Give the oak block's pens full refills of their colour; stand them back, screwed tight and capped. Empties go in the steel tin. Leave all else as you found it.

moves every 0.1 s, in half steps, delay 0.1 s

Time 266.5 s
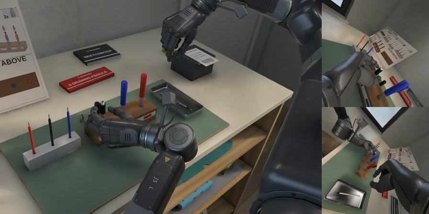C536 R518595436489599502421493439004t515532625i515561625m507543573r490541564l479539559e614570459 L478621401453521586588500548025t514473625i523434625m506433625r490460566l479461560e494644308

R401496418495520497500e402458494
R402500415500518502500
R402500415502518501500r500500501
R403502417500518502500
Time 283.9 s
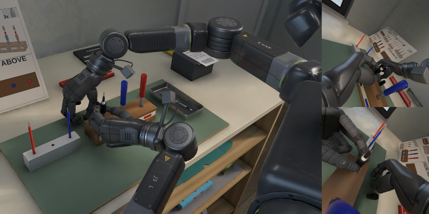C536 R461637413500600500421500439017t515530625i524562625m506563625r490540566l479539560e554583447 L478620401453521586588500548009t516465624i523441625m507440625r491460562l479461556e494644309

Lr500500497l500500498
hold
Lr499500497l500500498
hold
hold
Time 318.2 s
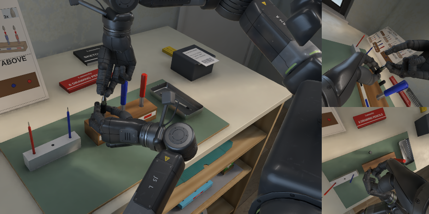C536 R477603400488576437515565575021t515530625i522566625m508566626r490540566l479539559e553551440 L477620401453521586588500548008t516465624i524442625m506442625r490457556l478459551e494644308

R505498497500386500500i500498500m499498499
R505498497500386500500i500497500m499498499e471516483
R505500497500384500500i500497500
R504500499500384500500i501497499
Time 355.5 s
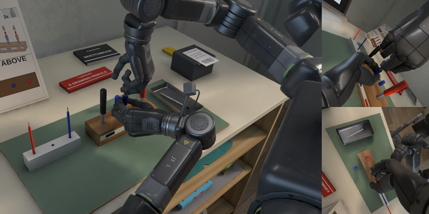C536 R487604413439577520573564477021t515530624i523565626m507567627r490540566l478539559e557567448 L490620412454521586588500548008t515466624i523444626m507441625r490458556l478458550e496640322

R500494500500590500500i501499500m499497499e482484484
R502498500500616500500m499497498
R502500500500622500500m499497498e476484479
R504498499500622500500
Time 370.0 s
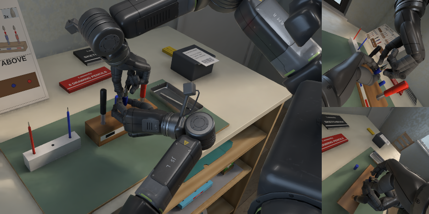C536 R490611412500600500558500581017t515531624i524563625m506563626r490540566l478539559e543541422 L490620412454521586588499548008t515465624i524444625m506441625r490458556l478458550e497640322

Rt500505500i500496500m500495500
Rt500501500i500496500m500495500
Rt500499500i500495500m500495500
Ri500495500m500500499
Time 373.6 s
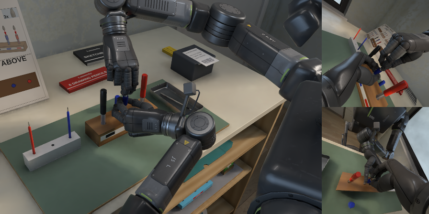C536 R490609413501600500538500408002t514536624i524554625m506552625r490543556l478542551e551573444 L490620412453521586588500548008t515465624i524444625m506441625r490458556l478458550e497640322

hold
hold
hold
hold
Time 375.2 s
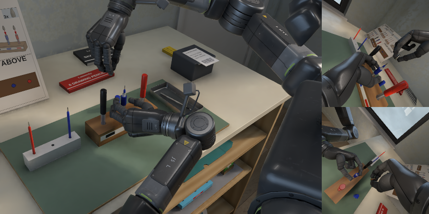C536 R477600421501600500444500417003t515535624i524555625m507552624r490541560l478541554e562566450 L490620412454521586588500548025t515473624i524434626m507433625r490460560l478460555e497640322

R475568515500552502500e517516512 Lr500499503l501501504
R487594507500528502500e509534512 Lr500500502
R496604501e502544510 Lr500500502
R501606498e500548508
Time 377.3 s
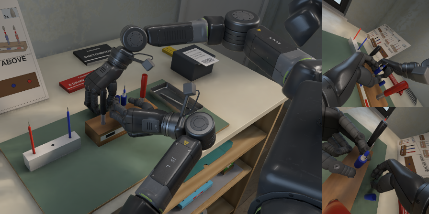C536 R473636424500600500420500440014t515531625i524560626m507559625r490541562l479540556e566578454 L490620412454521586588500548025t515473624i524433626m507433625r490460566l479461559e496640322

R499462496r500500502l500500502
R501454498r500500502
R501448498r500500502l500500502e497472497
R501452498
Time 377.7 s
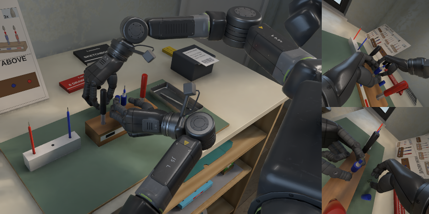C536 R473629424500600500420500440016t515531625i524562626m507562626r490541564l478539558e566576454 L490620412454521586588500548025t515473624i524433626m507433625r490460566l479461559e496640322

R501466498r500499501
R500482498r500499501
R500490498l501500500
hold
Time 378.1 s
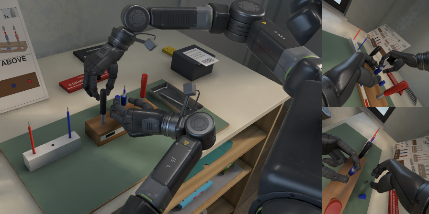C536 R473622424500600500420500440016t515531625i524562626m507562626r490541565l478539560e567572454 L490620412454521586588500548025t515473624i524433626m507433625r490460566l479461559e497639322

hold
hold
Rt500499500i499503500m500500499
Rt500490501i499513502m499493494
Rt500475502i497528502m498482476
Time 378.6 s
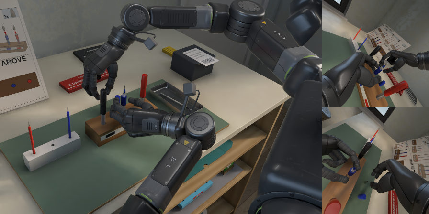C536 R473622424500600500420500440017t515531625i524564626m507562625r490540566l479539560e567572454 L490620412453521586588500548025t515473624i524433626m507433625r490460566l479461559e497639322

Rt500465499i494535499m499481460
Rt501467497i495530496m500492462
Ri496517496m501501477
Rt500490498i496507498m501499491
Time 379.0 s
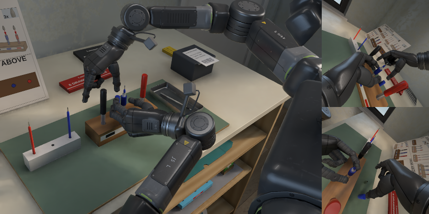C536 R473622424500600500420500440064t515494625i518602625m505544582r490540566l479539560e567572454 L490620412454521586588500548025t515473624i524433626m507433625r490460566l479461559e497639322

Ri497502499m501499494
hold
Rt500501501i499493502
R501482498500498500500t500506502i500488502
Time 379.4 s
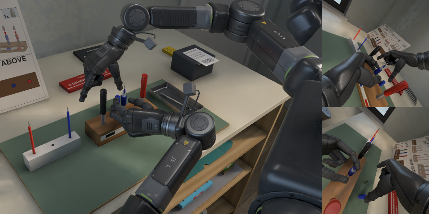C536 R473622424500600500420500440071t515488623i515605624m506544575r490540566l479539560e567572454 L490620412454521586588500548025t515473624i524433626m507433625r490460566l479461559e497639322

R500462498499496502500t500512501i500483501
R500432498497496505500t500514501i500488500
R501410498497494505500i500490500
R519408485495492505500i500489500e515468500
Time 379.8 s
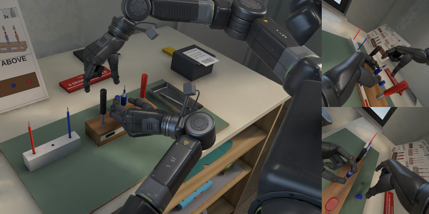C536 R473613424498600498422497438049t515501626i515588625m507544574r490540566l479539560e567570454 L490620412454521586588500548025t515473624i524433626m507433625r490460566l479461559e497639322

R542424469495492505500t500503498i500488500
R562456458499494502500t500508500i500489500
R570488451500494500500t500511500i500488500
R562504458t500511500i500488500
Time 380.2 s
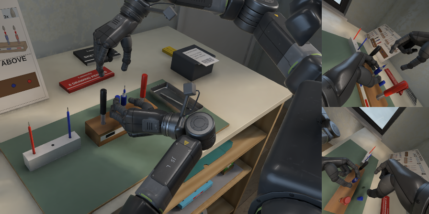C536 R482600418495600496425494434035t515508625i515574626m507544574r490540566l479539560e573565455 L490620412454521586588500548025t515473624i524433626m507433625r490460566l479461559e497639322

R545506466t500510500e531500509
R526502479t500510500i500494500e522496505
R510500491500498500500t500511500i500496500e504500501
Rt500512500
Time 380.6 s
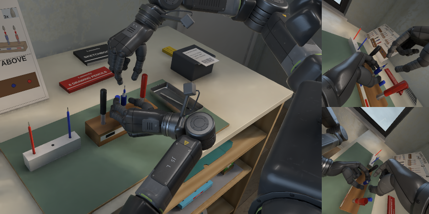C536 R490602413495600496426494433017t515521625i515563626m507544574r490540566l479539560e580565457 L490620412454521586588500548025t515473624i524433626m507433625r490460566l479461559e496640322

Rt500503499i501496499
R501498496t500501500i500499500
Rt500501500
Rt500506499i500497499m500500499r500500499l500500499
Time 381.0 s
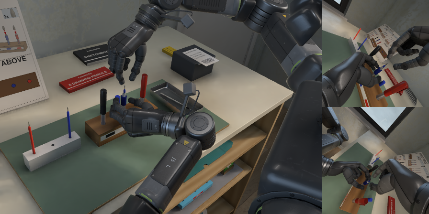C536 R490602412495600496427494432009t515527624i516560625m507544574r490540566l479539560e580565457 L490620412453521586588500548025t515473624i524433626m507433625r490460566l479461559e496639322

Rt500502500i500501500m499500500r500500501l500501500
Rt500503500l500501500
Rm500500501r500500501l500500501
hold
R500504498
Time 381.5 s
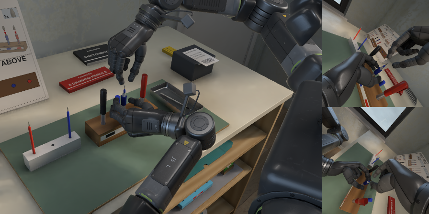C536 R490602412495600496427494432005t515532624i516561625m506544574r490540566l479539560e580565457 L490620412454521586588500548025t515473624i524433626m507433625r490460566l479461559e497639322

R496522499
R493536498
R495538497
R499528496e500510502
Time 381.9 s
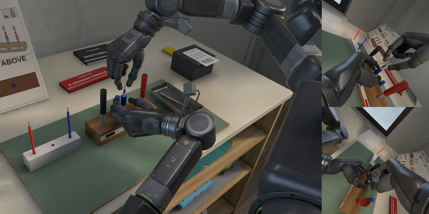C536 R489607413495600496427494432005t515532624i516561626m506544575r490540566l479539560e580567457 L490620412454521586588500548025t515473624i524433626m507433625r490460566l479461559e497639322

R501514498500500500500e502504501
Re500500500
hold
hold
Rt500502500i500498500
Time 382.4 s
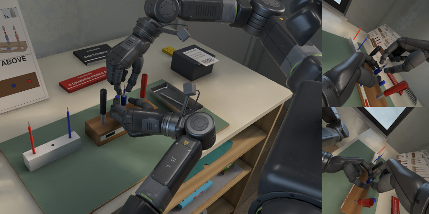C536 R489610413495600496427494432005t515532624i516561626m506544575r490540566l479539560e580568458 L490620412454521586588500548025t515473624i524433626m507433625r490460566l479461559e497639322

Rt500505500i501495500
Rt500505500
Rt500505500i501494500
Rt500505500i500495500
Rt500505500i500494500
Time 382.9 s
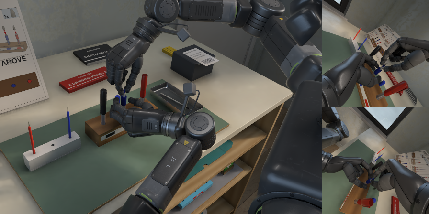C536 R489610413495600496427494432000t515537625i517556626m506544575r490540566l479539560e580568458 L490620412454521586588500548025t515473624i524433626m507433625r490460566l479461559e497639322

Rt500504498i500496498m500500499r500500499l500500499
Rt500505498i501493497m500500497r500500497l501500497
Rt501506497i501495497
Rt501507498i501498498m500500497r500500497l501500497
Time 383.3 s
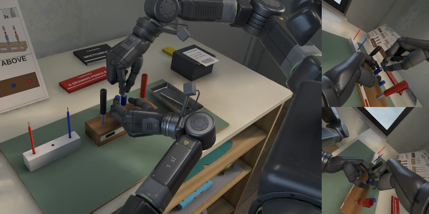C536 R489610413495600496427494432000t515537625i516553626m506544574r490540565l479539559e580568458 L490620412454521586588500548025t515473624i524433626m507433625r490460566l479461559e497639322

Rm500500497r500500497l500500497
hold
Ri501494498m500500497r500501497l500501498
hold
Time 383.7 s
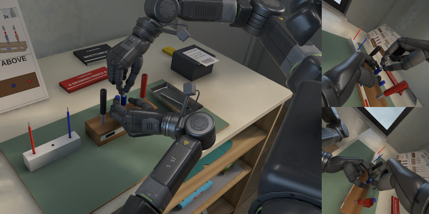C536 R489610413495600496427494432000t515539624i517555625m506544569r490540561l479539555e580568458 L490620412453521586588500548025t515473624i524433626m507433625r490460566l479461559e496639322

R500492498m500500497l500501499
R500476498
R501456498
R501438496
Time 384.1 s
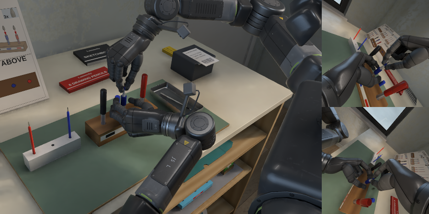C536 R488607413495600496427494432000t515539624i517555625m507544566r490541560l479540554e580568457 L490620412454521586588500548025t515473624i524433626m507433625r490460566l479461559e496640322

R501420496e498466492
R500404498e491458488
R502392500e492456485
R506390500e496454484
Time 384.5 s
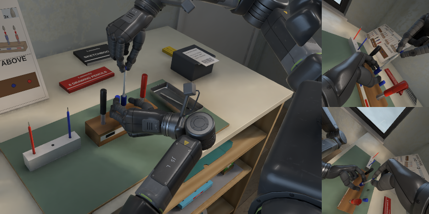C536 R489588413495600496427494432000t515539624i517555625m507544566r490541560l479540554e578559455 L490620412453521586588500548025t515473624i524433626m507433625r490460566l479461559e496640322

R521408509505498505500e513468493
R551452532516492515500e554496511
R577496551524488523500e595518524
R589520560527488526500e612538526
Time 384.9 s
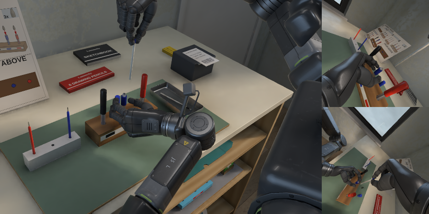C536 R495576418489599502429494430000t515539624i517555625m507544566r490541560l479540554e583555455 L490620412454521586588499548025t515473624i524433626m507433625r490460566l479461559e497640322

R589528558529488526500e614546519
R587532559529488524500e618552510
R586530557529488526500
R586534557529488526500
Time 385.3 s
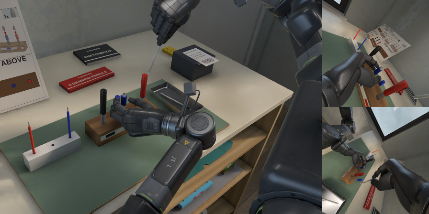C536 R514583433467592522437496422000t515539624i517555625m507544566r490541560l479540554e613567459 L490620412454521586588499548025t515473624i524433626m507433625r490460566l479461559e496640322

R584544549530488528500
R576564532531490533500
R563582511530494536500
R544588493527498534500
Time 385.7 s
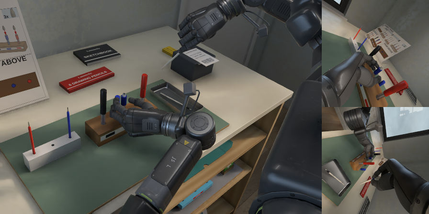C536 R528593441448578535443499418000t515539624i517555625m507544566r490541560l479540554e633577454 L490620412454521586588500548025t515473624i524433626m507433625r490460566l479461559e496640322

R529578483522500532500
R518558483517500525500
R512538489512500516500
R505518495e519510485
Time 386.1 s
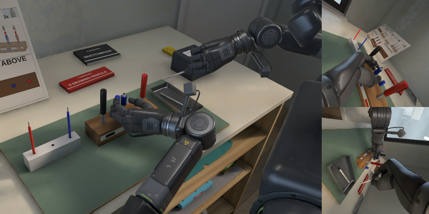C536 R533607439434559546443500418000t515539624i517555625m507544566r490541560l479540554e652585442 L490620412454521586588500548025t515473624i524433626m507433625r490460566l479461559e496640322

Re505508497
R499498496500498500500
Rt502505498i500495498r499501499
hold
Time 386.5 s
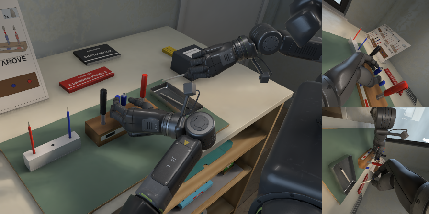C536 R533608439432558546444500417000t515539624i517555625m507544566r490541560l479540554e654586440 L490620412453521586588500548025t515473624i524433626m507433625r490460566l479461559e496640322

R500498498
hold
hold
hold
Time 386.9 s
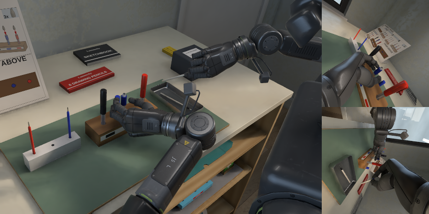C536 R533608439432558546444500417000t516539624i516555625m507544566r490542559l478540554e654586440 L490620412454521586588500548025t515473624i524433626m507433625r490460566l479461559e496640322

R501512496501500504500
R503528495504500507500
R505542495506500509500
R507548494509500510500
